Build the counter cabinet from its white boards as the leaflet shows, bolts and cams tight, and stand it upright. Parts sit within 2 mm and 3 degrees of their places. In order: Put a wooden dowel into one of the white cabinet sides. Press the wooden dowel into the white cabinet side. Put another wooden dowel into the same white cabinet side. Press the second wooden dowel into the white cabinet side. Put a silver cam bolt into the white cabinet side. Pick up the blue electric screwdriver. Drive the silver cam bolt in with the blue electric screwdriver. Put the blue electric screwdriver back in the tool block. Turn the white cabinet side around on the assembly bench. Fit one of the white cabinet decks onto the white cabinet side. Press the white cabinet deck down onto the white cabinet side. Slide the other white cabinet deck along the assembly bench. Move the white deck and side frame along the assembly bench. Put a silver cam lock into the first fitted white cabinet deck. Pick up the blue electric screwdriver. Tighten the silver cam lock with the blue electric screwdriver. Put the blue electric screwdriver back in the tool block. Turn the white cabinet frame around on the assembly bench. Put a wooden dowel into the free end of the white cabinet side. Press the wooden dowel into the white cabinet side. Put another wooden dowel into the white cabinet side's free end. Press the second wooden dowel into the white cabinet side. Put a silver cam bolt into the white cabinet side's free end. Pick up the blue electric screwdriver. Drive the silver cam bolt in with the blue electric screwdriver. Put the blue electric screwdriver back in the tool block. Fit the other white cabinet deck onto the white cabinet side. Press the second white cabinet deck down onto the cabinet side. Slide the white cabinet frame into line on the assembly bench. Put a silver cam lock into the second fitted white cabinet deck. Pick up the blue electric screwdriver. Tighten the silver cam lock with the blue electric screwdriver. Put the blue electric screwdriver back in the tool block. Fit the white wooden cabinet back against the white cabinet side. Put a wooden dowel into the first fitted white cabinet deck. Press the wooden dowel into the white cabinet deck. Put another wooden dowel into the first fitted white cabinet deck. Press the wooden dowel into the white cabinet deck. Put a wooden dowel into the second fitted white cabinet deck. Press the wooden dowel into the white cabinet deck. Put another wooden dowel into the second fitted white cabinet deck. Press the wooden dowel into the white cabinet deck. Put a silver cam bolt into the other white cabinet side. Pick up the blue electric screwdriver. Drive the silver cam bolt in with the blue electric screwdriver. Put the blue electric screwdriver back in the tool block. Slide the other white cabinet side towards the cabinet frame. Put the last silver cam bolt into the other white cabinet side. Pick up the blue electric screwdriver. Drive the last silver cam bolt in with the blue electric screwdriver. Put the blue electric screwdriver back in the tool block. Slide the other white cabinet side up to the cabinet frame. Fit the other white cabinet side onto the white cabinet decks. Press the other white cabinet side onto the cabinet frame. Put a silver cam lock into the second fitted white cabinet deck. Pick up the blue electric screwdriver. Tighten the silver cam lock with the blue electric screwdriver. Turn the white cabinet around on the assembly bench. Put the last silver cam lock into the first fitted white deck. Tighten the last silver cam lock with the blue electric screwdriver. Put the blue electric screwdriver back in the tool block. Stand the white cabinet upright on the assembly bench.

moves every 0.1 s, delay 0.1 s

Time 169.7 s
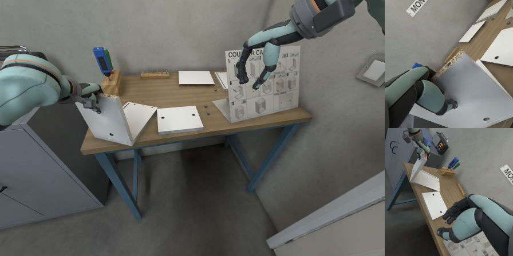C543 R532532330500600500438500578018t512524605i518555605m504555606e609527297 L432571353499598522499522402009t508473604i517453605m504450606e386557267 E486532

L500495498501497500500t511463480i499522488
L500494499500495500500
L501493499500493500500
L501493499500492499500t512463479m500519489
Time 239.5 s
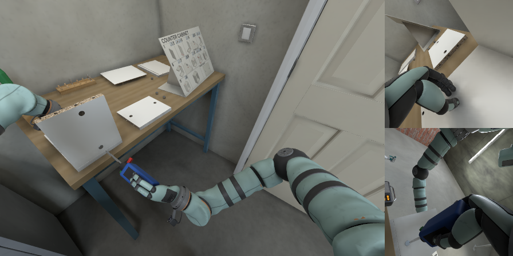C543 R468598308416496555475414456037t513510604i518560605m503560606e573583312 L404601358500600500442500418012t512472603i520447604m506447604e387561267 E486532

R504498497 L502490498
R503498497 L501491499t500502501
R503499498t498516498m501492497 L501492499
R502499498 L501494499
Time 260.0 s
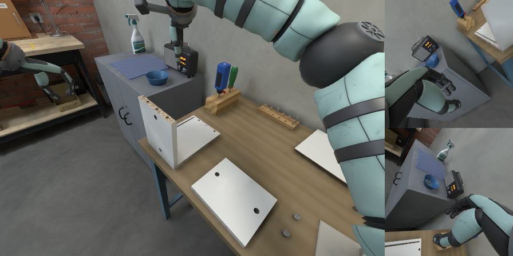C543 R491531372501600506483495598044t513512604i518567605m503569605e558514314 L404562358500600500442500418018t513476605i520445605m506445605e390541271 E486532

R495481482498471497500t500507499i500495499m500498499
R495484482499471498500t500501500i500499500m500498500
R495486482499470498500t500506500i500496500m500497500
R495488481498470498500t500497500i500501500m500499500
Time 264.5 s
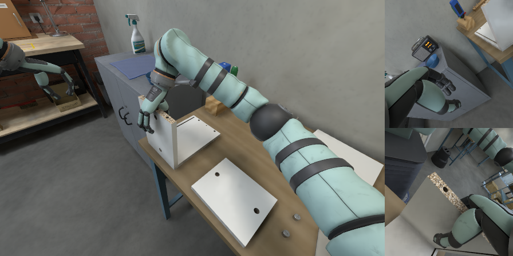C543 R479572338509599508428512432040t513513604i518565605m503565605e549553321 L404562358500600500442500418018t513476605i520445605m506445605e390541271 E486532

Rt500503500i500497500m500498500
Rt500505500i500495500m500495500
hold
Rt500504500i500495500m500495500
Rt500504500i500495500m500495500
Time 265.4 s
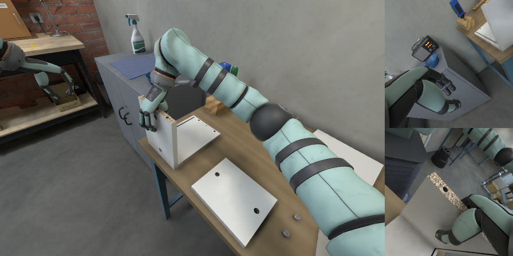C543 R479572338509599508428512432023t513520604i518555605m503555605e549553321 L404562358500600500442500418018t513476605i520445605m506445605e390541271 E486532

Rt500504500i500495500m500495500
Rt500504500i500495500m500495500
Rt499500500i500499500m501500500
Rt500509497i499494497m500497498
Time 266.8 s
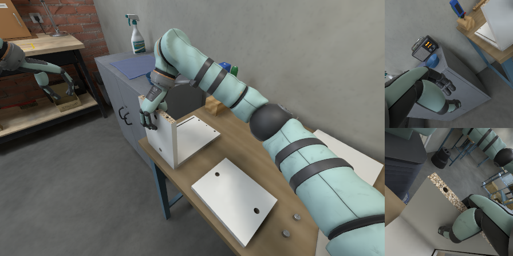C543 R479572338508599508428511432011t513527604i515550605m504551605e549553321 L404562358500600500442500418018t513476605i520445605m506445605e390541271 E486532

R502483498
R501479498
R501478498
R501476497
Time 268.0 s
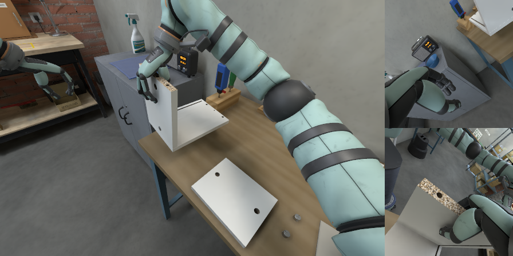C543 R482548341510599503407510464011t510527603i517550605m503551605e555537320 L404562358500600500442500418018t513476605i520445605m506445605e390541271 E486532

R511484509501523498500e513489497
R511485509501524499500t502523490m500493497
R512487510501523499500
R512488510500523499500
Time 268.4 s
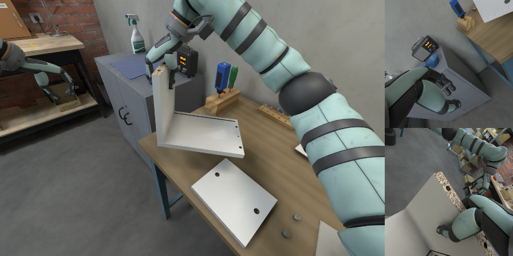C543 R486543345511599500401511499011t515527604i518551605m503549604e562533320 L404562358500600500442500418018t513476605i520445605m506445605e390541271 E486532

R512490510500523498500
R512491510500523498500
R513491510500523499500
R513492510500523499500
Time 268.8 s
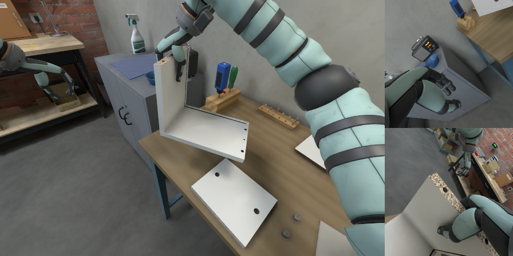C543 R491540351511599496407512534011t514527604i518550605m503550604e567529318 L404562358500600500442500418018t513476605i520445605m506445605e390541271 E486532

R513494510500523499500
R513494511500523498500
R512495511500523498500
R512496510500523499500t500523490
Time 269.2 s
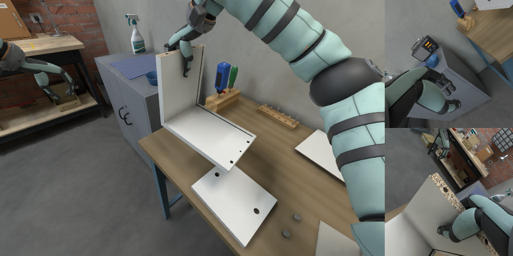C543 R496539356509599492424512564011t514527604i518550605m503550604e571525316 L404562358500600500442500418018t513476605i520445605m506445605e390541271 E486532

R513497510500523499500
R513498510499523499500
R513499510499523499500
R513500511499524499500
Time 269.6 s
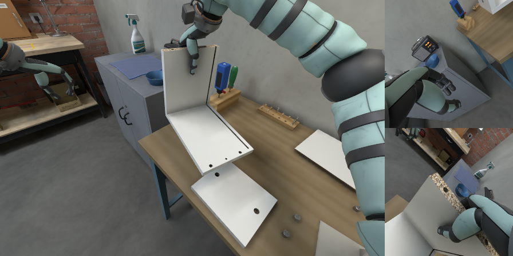C543 R502540361505599490451511587011t513527604i518550605m503550605e573521315 L404562358500600500442500418018t513476605i520445605m506445605e390541271 E486532

R513502510499523499500
R512502510500523500500
R512503510500523500500
R512504509499523499500
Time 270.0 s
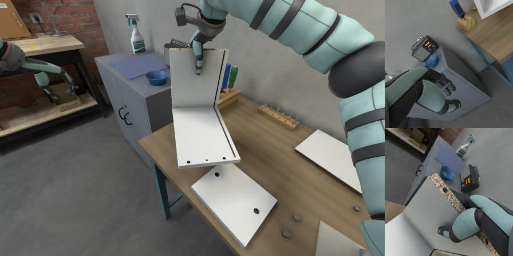C543 R507542367501599489485511598011t513527604i518550605m503550605e573519314 L404562358500600500442500418018t513476605i520445605m506445605e390541271 E486532

R512506509499523499500
R512507509499523500500
R511508508499523500500
R511509508499523500500
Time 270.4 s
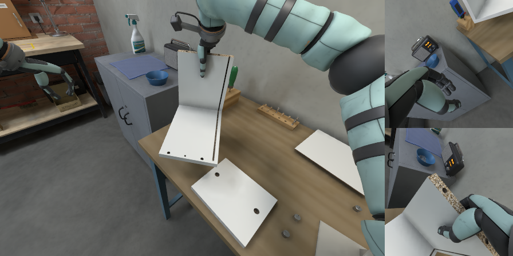C543 R512546371498599489520511597011t513527604i518550605m503550605e570517314 L404562358500600500442500418018t513476605i520445605m506445605e390541271 E486532

R511511508499523500500
R510513506499523500500
R509515505499524501500
R507515504499523501500
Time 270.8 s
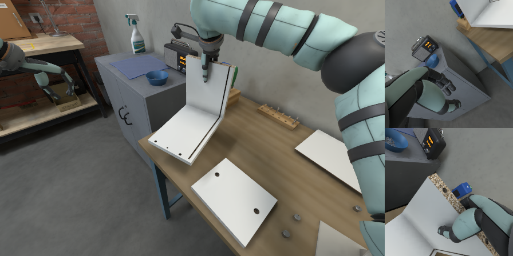C543 R516553375494599490553511584011t513527604i518550605m503550605e566517314 L404562358500600500442500418018t513476605i520445605m506445605e390541271 E486532

R505514502500518500500
R503510500500513500500
R502503499499507501500
hold
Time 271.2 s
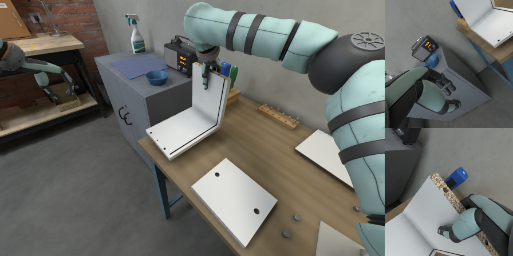C543 R518560377493599493572510569011t513527604i518551605m503550605e562518315 L404562358500600500442500418018t513476605i520445605m506445605e390541271 E486532

hold
hold
hold
R500496497499500502500
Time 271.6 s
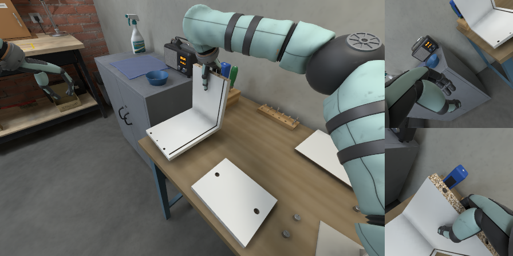C543 R518560377493599492572511568011t513527604i518550605m503550605e562518315 L404562358500600500442500418018t513476605i520445605m506445605e390541271 E486532

hold
hold
hold
R500498498499498502500
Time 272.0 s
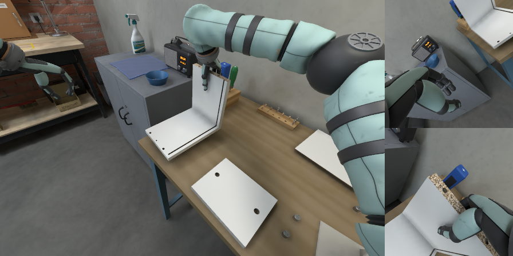C543 R517560377492599492572511568011t513527604i518550605m503550605e562518315 L404562358500600500442500418018t513476605i520445605m506445605e390541271 E486532

R500501498499497502500
R501504497499496501500
R501507497499495501500
R501509498499496501500
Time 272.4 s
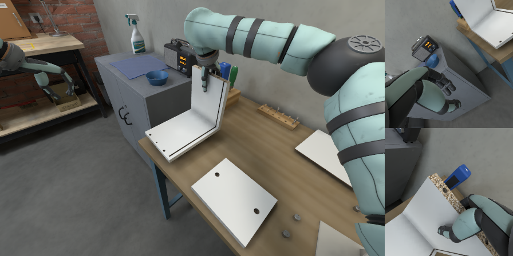C543 R517563377492599491569512572011t513527604i518550605m503550605e564520316 L404562358500600500442500418018t513476605i520445605m506445605e390541271 E486532

R501510498499497501500
R501511498
R501511498
R501507498
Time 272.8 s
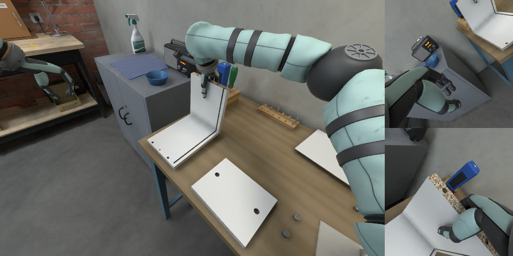C543 R517569377492599491566512574011t513527604i518550605m503550605e566523317 L404562358500600500442500418018t513476605i520445605m506445605e390541271 E486532

R501503498
R501500498
hold
hold
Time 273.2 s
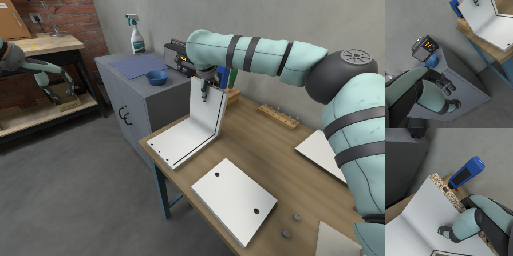C543 R517572377492599491566513574011t513527604i518550605m503550604e566524317 L404562358500600500442500418018t513476605i520445605m506445605e390541271 E486532

R500499498500500500500t500512496i499490497m501496499
Rt501500500i500499500m500499500
R500499498500500500500t500499500i500501500m500501500
Rt500499500i500502500m500502500
Rt500498500i500502500m500502500
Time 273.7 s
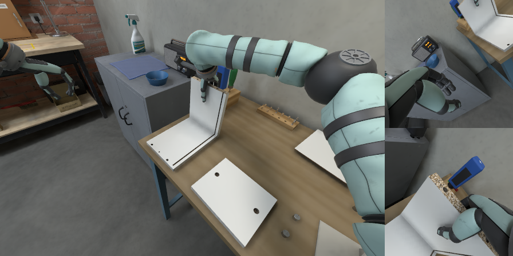C543 R517572377492599491566512574014t513525604i518552606m503551605e565524317 L404562358500600500442500418018t513476605i520445605m506445605e390541271 E486532

Rt500498500i500502500m500503500
Rt500491500i500509500m500509500
Rt500488500i500514499m500514500
Rt500490500i500511499m500511500
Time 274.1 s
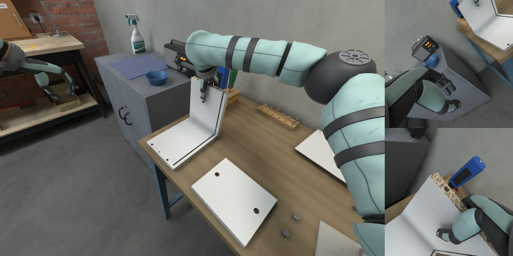C543 R517572377492599491566512574029t513518604i518560605m503560605e566524317 L404562358500600500442500418018t513476605i520445605m506445605e390541271 E486532

Ri500506500
Rm501502500
hold
hold
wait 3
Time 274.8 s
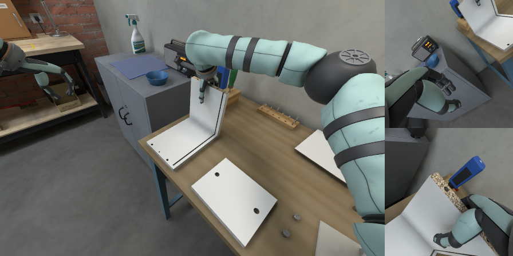C543 R517572377492599491566512574041t513513604i518566605m504566605e566524317 L404562358500600500442500418018t513476605i520445605m506445605e390541271 E486532

R501491499
R501477499
R501467498
R501465498
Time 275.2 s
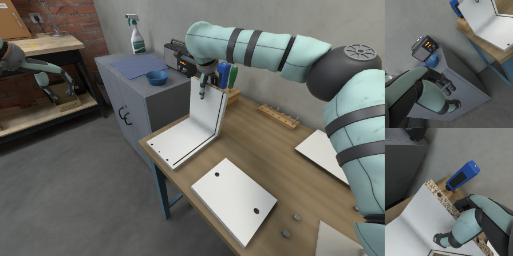C543 R517564377492599491566512574041t513513604i518566605m504566605e565520316 L404562358500600500442500418018t513476605i520445605m506445605e390541271 E486532

R501465498
R501465499
R501473499
R500487498
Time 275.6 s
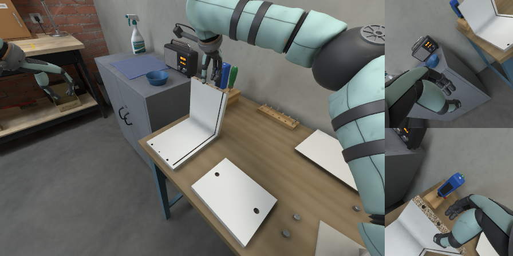C543 R517551377492599491566513574041t513513604i518566605m504566605e562514314 L404562358500600500442500418018t513476605i520445605m506445605e390541271 E486532

hold
R501499499
hold
B504502500
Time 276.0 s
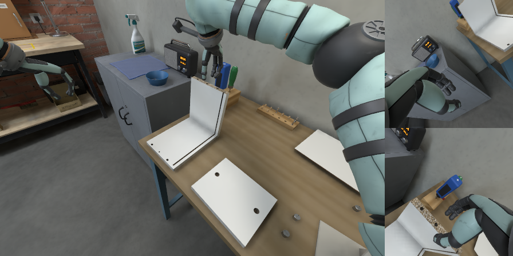C543 R517550377492599491566512574041t513513604i518566605m504566605e562514314 L404562358500600500442500418018t513476605i520445605m506445605e390541271 E486532

B514509499
B526516498
B533520498
B531519499
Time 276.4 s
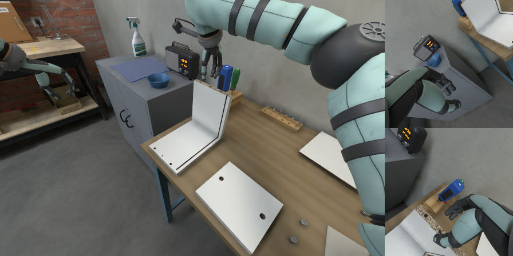C543 R516550378492599491566513574041t513513604i518566605m504566605e560515316 L404562359500600500442500418018t513476605i520445605m506445605e390542273 E486532

B522514499
hold
hold
hold
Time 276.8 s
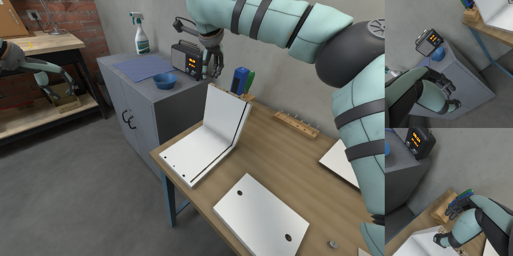C543 R518550375492599491566512574041t513513604i518566605m504566605e565513312 L405562357500600500442500418018t513476605i520445605m506445605e391541269 E486532

hold
hold
hold
hold
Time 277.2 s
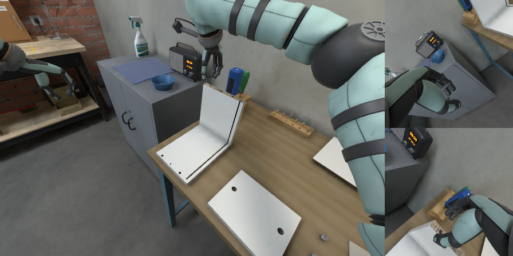C543 R517551377492599490566513574041t513513604i518566605m504566605e562514314 L404563358500600500442500418018t513476605i520445605m506445605e390541271 E486532

hold
hold
hold
hold
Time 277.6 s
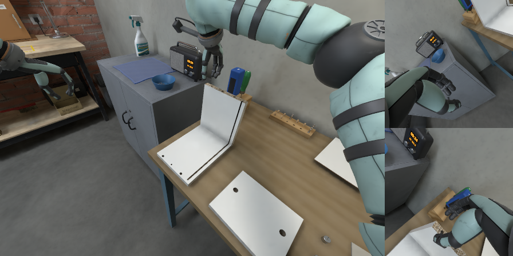C543 R517550377492599491566512574041t513513604i518566605m504566605e562514314 L404562358500600500442500418018t513476605i520445605m506445605e390541272 E486532

Rt500496501i501505501m500503501
Rt500488501i501513501m500510501
Rt500481500i502517500m501518501
Rt500481498i502516498m502520499
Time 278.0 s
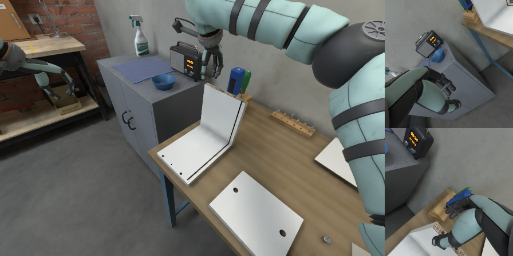C543 R517550377492599491566512574061t512503605i519577607m504575606e562514314 L404562358500600500442500418018t513476605i520445605m506445605e390541271 E486532

Ri501512498m502515499
Rm501508499
hold
hold
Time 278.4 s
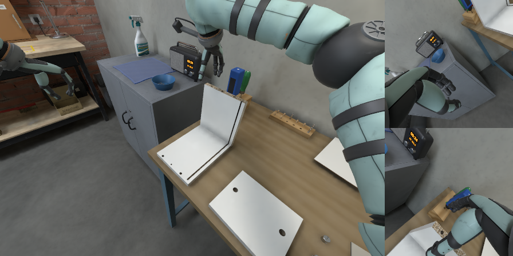C543 R517550377492599491566512574081t512490603i520589604m506589605e562514314 L404562358500600500442500418018t513476605i520445605m506445605e390541271 E486532

hold
R513495500501504499500t500509501i500493501m500496500
R527492502501508499500t500515501i500487501m500490500
R542497504501510499500t500516501i500486501m500488500
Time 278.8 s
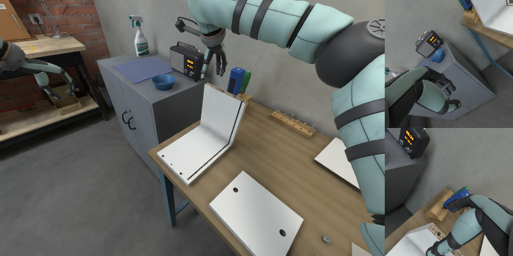C543 R522549377492599492570511570075t513497604i520583605m505586605e565513313 L404562358500600500442500418018t513476605i520445605m506445605e390541271 E486532

R554504507501510498500t500514500i500488500m500488500
R560509508501510498500t500514500i500488500m500488500
R560514508501510498500t500514500i500489500m500488500
R557517507501509498500t500514500i500489500m500488500
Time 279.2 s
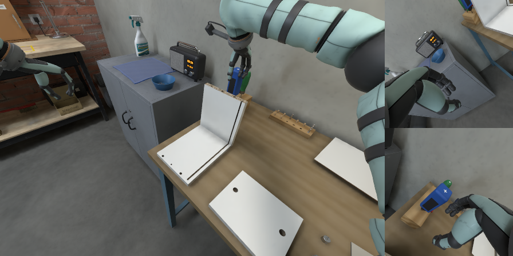C543 R547553381494600494580508559043t512514604i520567605m505571605e578516311 L404562358500600500442500418018t513476605i520445605m506445605e390541271 E486532

R556519507501509498500t500511500i500488500m500488500
R554522507501509498500t500505500i500489500m500488500
R553524506501509498500i500494500m500492500
R553527506502508498500t500502500i500496500m500494500
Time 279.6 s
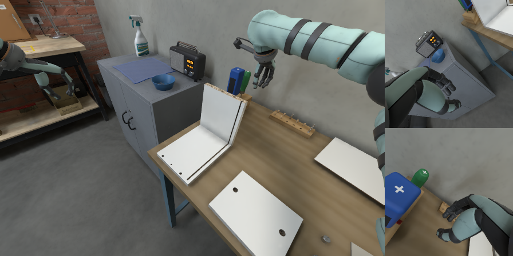C543 R571563385495600496588506547021t512523604i520555606m505557605e589522309 L404562358500600500442500418018t513476605i520445605m506445605e390541271 E486532

R552529506502508498500i500498499m500499499
R550531506501508498500t501511497i499493498m500495498
R547533506501508498500t500501500i500499500m500499500
R546536506501509498500t501509498i500495499m500494499
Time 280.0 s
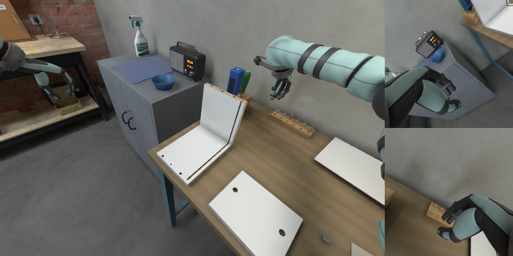C543 R593578388498600498593503536010t513529603i519550604m505553604e596530308 L404562358500600500442500418018t513476605i520445605m506445605e390541271 E486532

R542537505502509498500t500496501i501503501m500501501
R532533503502508498500
R520526502501506499500
R509514500501503499500
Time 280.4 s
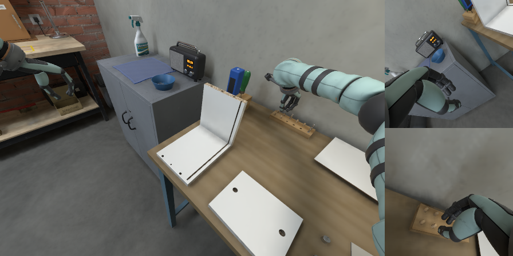C543 R608593390499600499597501525014t513526604i520553605m505553605e596538310 L404562358500600500442500418018t513476605i520445605m506445605e389541271 E486532

hold
hold
hold
hold
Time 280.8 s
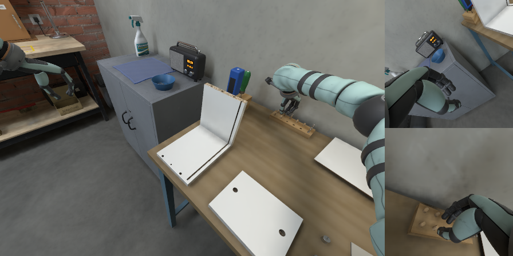C543 R608594391500600500597500524016t513525604i520553605m505554605e596539310 L404562358500600500442500418018t513476605i520445605m506445605e390541271 E486532

hold
R498499499
R498499499
hold
R499498499
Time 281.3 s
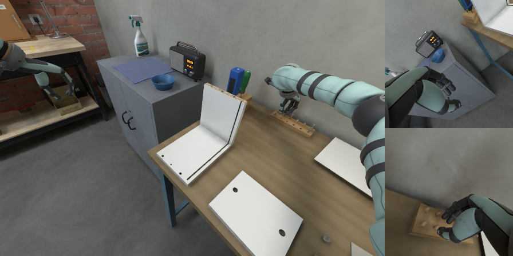C543 R608594391500600500597500524016t513525604i520553605m505554605e596539310 L404562358500600500442500418018t513476605i520445605m506445605e390541271 E486532

hold
hold
R499504498
R498510497
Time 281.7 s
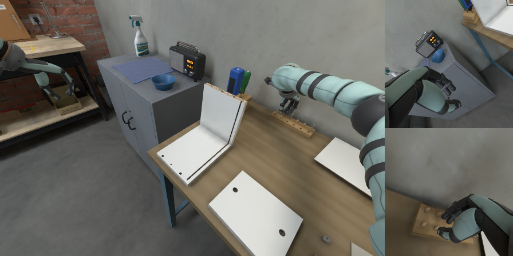C543 R608595391500600500597500524016t513525604i520553605m505554605e595539310 L404562358500600500442500418018t513476605i520445605m506445605e390541271 E486532

R499512498
R500510498
R500505498
hold
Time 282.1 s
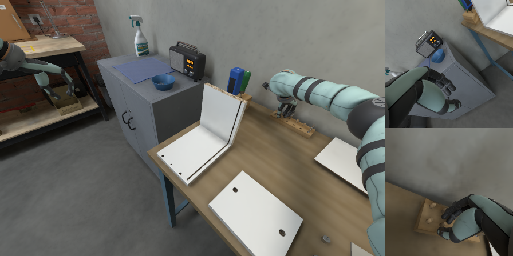C543 R607600391500600500597500524016t513525604i520553605m505554605e595542311 L404562358500600500442500418018t513476605i520445605m506445605e390541271 E486532

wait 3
Rt500504500i500495500m500495500
hold
Ri500495500m500495500
Rt500504500i500497500m500496500
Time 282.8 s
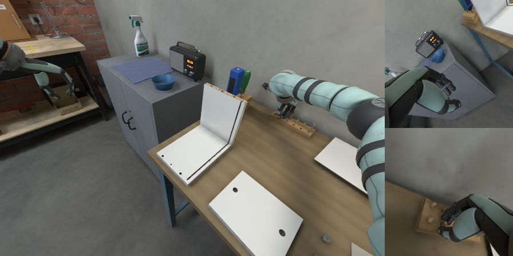C543 R608600391500600500597500524009t513528604i520549605m505550605e595542311 L404562358500600500442500418018t513476605i520445605m506445605e390541271 E486532

Rt500501500m500499500
Rt500503499i499497499m500498499
Rt499500500i500499500m500499500
Rt500503499i499498499m500498499
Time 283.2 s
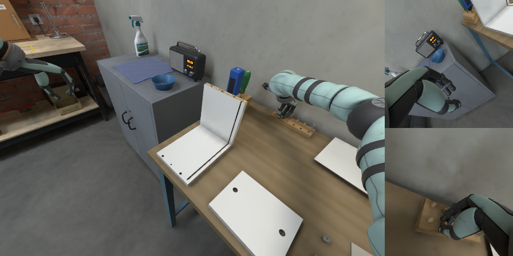C543 R608600391500600500597500524004t513531604i520547605m505547605e595542311 L404562358500600500442500418018t513476605i520445605m506445605e390541271 E486532

hold
Ri500498499m500498499
hold
hold
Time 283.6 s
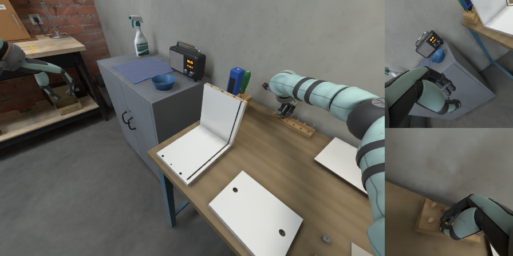C543 R608600391500600500597500524002t513532604i520546605m505546605e595542311 L404562358500600500442500418018t513476605i520445605m506445605e390541271 E486532

R499496498
R499492498
R500487498
R500482498
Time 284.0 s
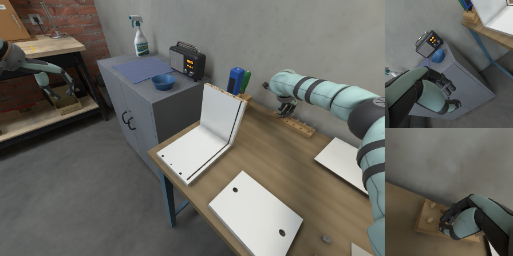C543 R607598391500600500597500524002t513532604i520546605m506546605e596540310 L404562358500600500442500418018t513476605i520445605m506445605e390541271 E486532

R498473498500499500500
R495459497500496500500
R490448494500493500500
R483444491500490500500e504473491
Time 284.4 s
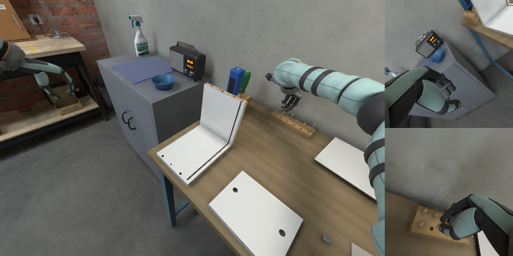C543 R606584390500600500596500528002t513532604i520546605m506546605e598533308 L404562358500600500442500418018t513476605i520445605m506445605e390541271 E486532

R476445487500488500500
R469449484500487499500
R462455482500486499500
R457460480500485500500
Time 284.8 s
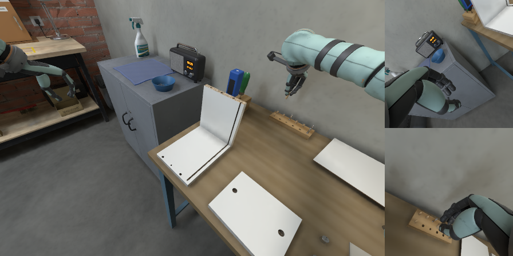C543 R594563386501600501589498546002t513532604i520546605m506546605e600523303 L404563359500600500442500418018t513476605i520445605m506445605e390542272 E486532

R453466478500485500500
R450471476500484501500
R448476475500484501500
R446481475499484500500
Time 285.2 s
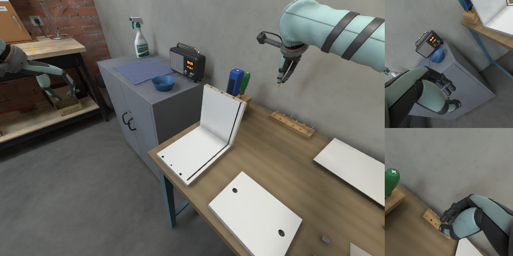C543 R574549376501600502576498565002t513532604i520546605m506546605e601517300 L404563359500600500442500418018t513476605i520445605m506445605e390542272 E486532

R445486475499484500500
R444491474500483500500
R443495473500483501500
R443499473499484501500
